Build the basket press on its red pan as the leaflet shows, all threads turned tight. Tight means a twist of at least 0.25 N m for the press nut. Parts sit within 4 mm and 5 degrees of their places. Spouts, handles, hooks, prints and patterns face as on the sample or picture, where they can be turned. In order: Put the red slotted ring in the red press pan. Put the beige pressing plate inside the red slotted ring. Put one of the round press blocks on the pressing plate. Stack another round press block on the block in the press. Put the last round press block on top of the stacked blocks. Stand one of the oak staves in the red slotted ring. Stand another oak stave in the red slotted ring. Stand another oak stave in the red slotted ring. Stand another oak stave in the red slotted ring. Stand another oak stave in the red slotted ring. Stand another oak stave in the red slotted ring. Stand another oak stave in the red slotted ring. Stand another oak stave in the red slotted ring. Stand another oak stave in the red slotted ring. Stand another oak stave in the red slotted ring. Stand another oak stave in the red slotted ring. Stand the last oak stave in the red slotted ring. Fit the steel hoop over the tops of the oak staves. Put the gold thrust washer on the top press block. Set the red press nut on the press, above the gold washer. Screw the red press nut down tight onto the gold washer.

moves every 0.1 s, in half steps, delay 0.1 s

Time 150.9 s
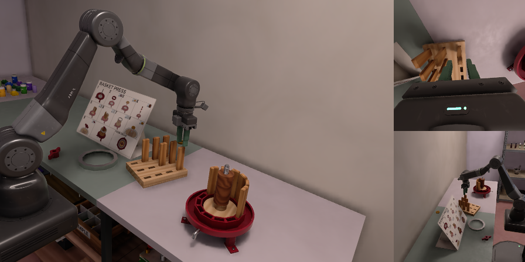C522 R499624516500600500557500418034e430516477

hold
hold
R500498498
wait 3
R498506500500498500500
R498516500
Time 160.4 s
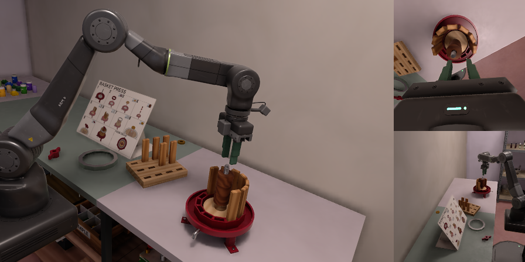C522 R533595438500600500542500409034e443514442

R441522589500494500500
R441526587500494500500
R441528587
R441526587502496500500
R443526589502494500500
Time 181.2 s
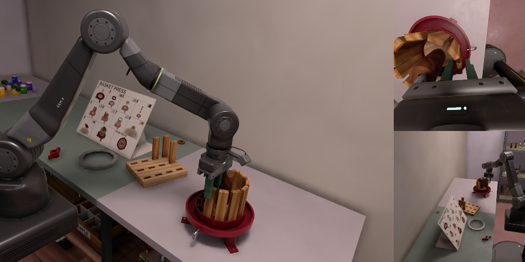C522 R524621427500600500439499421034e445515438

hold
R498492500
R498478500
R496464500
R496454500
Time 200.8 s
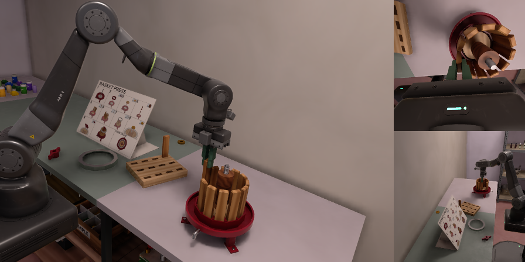C522 R521610451500600499579500439011e437511447

hold
R496498500
hold
R496498500
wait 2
R498504500502500500500
R498510502
R496516500
R496518500
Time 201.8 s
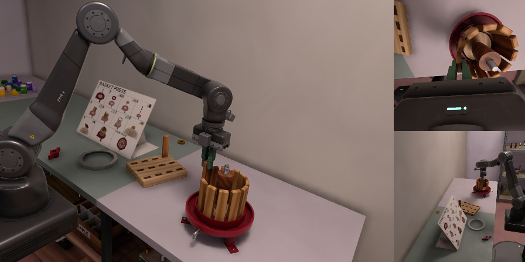C522 R521612451500600500579500439011e438511447

R496520500
R498522500
R498522500
R498520500
R498516500
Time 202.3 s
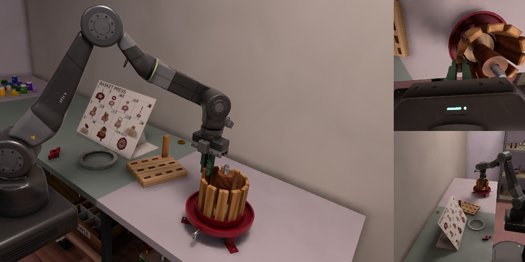C522 R520618451500600500579500439011e440513448

R496512500
R496506498
hold
R498504500500500502500
hold
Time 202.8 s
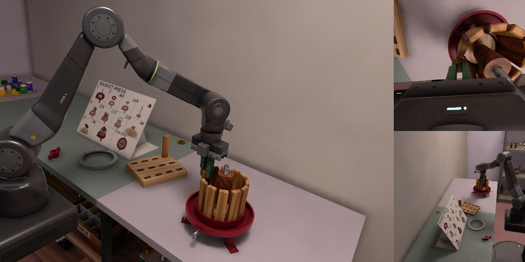C522 R521620451500600501579500439011e441513448

R496504500
R498498500
hold
hold
hold
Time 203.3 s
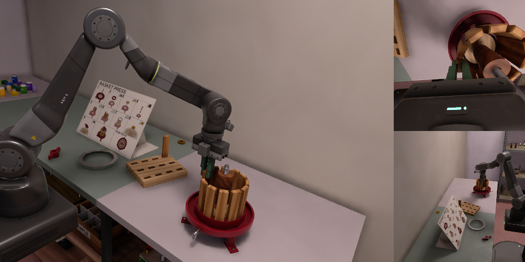C522 R521620451499600500579501439011e441514448

R496498500500500498523
hold
R498498500500500500500
hold
hold
R496490498
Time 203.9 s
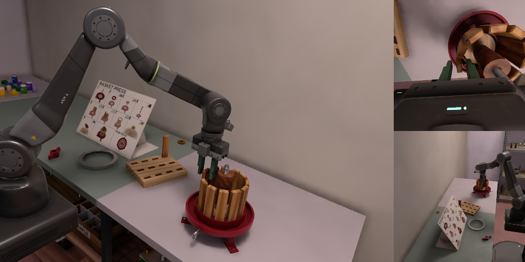C522 R521620452499600500579501439034e441514448

R496478498
R496464500
R494452504
R486448523
R476450546500504500500
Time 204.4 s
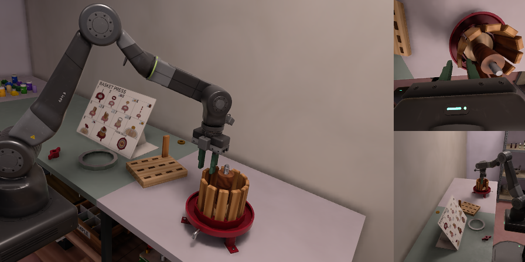C522 R520615452499600500579501439034e438512448

R466466573500506500500
R457486592500508500500
R452506602500508500500
R452514604502508500500
R454516602502508500500
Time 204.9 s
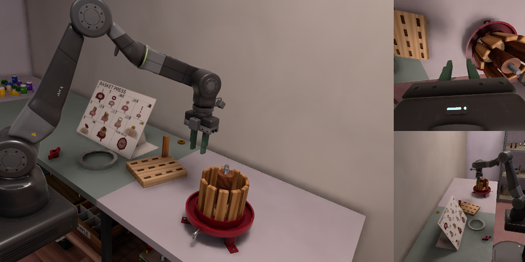C522 R512607471500600500576500435034e430508454

R454518600502508500500
R452518600500506500500
R452518600500506500500
R452518602502508500500
R454520602502508500500
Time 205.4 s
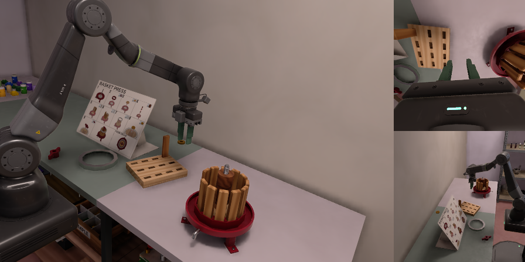C522 R500612499500600500571500430034e425509465

R454520600500508500500
R454518600500508500500
R454518598502508500500
R455520594502508500500
R462522581
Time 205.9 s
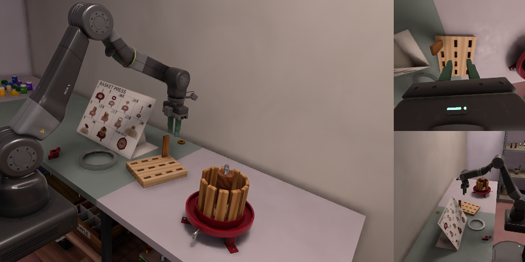C522 R488618526500600500565500424034e422513478

R469520565502504500500
R479518542
R488516523
R497510508
hold
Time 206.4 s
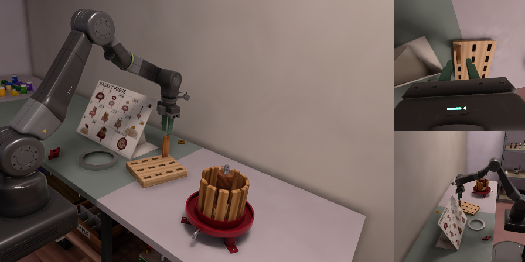C522 R481623541500600501563500422034e421518487

hold
R498498498
hold
R498504498
R500516498498498500500
R500528498
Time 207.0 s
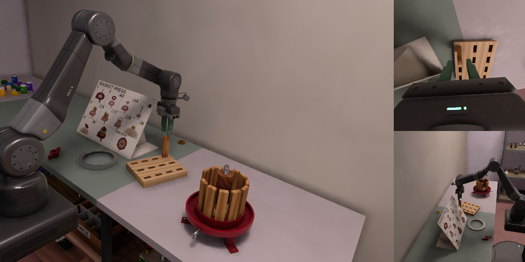C522 R481624541500600501563501422034e421518487

R500538500
R500538498500500500466
R498530498
R498518498
R498508498
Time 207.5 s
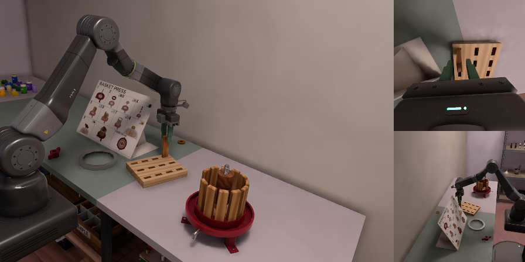C522 R481632541500600500564500423032e424521491

hold
hold
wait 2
R500492498
R500480498
R498464498
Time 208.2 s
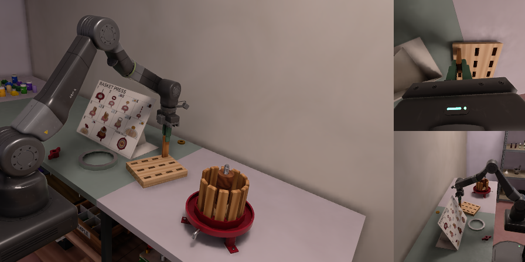C522 R481633541500600500564500423011e424522491

R498456494
R502452478500498500500
R509454457500494500500
R514460429500486500500
R517468406500480500500
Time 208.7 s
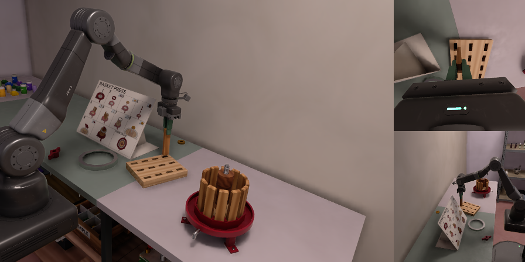C522 R482623537500600500565500424011e421516485

R518474394498478500500
R520480394498478500500
R520484394500478500500
R519484392500478500500
R519484392498478500500
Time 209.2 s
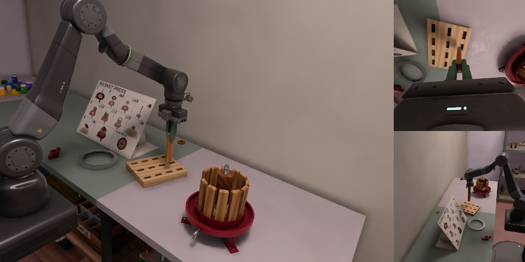C522 R488616508500600500580500440011e420508470

R519484392498478500500
R519486392500478500500
R519484392500478498500
R518484394498476498500
R520484394498476500500
